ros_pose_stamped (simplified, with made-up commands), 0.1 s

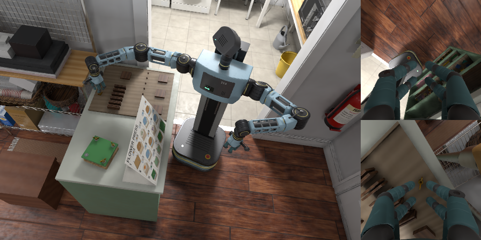R 322 -724 893, 0 0 -100, -31 -95 0, 20, tips 19 -19 131, 19 18 131, -19 18 131, -19 -18 131. L 387 213 938, -1 0 -100, 87 -50 -1, 15, tips 18 15 131, 19 -16 131, -19 -15 131, -19 16 131. Base. Camera 1131 88 2142, -54 -15 -83, -39 92 9
right_pose: {position: {x: 0.3225, y: -0.7241, z: 0.8933}, orientation: {x: 0.987, y: -0.158, z: 0.000, w: 0.000}}
right_gripper: {position: 0.0203}
right_thumb: {thumb_x: 0.0185, thumb_y: -0.0186, thumb_z: 0.1307}
right_index: {index_x: 0.0186, index_y: 0.0179, index_z: 0.1309}
right_middle: {middle_x: -0.0186, middle_y: 0.0185, middle_z: 0.1307}
right_ring: {ring_x: -0.0186, ring_y: -0.0179, ring_z: 0.1310}
left_pose: {position: {x: 0.3865, y: 0.2135, z: 0.9380}, orientation: {x: -0.866, y: -0.501, z: 0.002, w: 0.002}}
left_gripper: {position: 0.0149}
left_thumb: {thumb_x: 0.0184, thumb_y: 0.0155, thumb_z: 0.1311}
left_index: {index_x: 0.0186, index_y: -0.0156, index_z: 0.1312}
left_middle: {middle_x: -0.0186, middle_y: -0.0154, middle_z: 0.1314}
left_ring: {ring_x: -0.0186, ring_y: 0.0158, ring_z: 0.1309}
base: {forward: 0.0000, left: 0.0000, turn_left: 0.000}

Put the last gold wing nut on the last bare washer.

right_pose: {position: {x: 0.3221, y: -0.7236, z: 0.8902}, orientation: {x: 0.985, y: -0.175, z: -0.001, w: 0.000}}
right_gripper: {position: 0.0209}
right_thumb: {thumb_x: 0.0185, thumb_y: -0.0188, thumb_z: 0.1308}
right_index: {index_x: 0.0186, index_y: 0.0183, index_z: 0.1310}
right_middle: {middle_x: -0.0186, middle_y: 0.0190, middle_z: 0.1309}
right_ring: {ring_x: -0.0186, ring_y: -0.0183, ring_z: 0.1311}
left_pose: {position: {x: 0.3865, y: 0.2133, z: 0.9380}, orientation: {x: -0.866, y: -0.501, z: 0.003, w: 0.002}}
left_gripper: {position: 0.0150}
left_thumb: {thumb_x: 0.0184, thumb_y: 0.0159, thumb_z: 0.1311}
left_middle: {middle_x: -0.0186, middle_y: -0.0152, middle_z: 0.1312}
left_ring: {ring_x: -0.0186, ring_y: 0.0159, ring_z: 0.1308}
base: {forward: 0.0002, left: 0.0001, turn_left: 0.000}
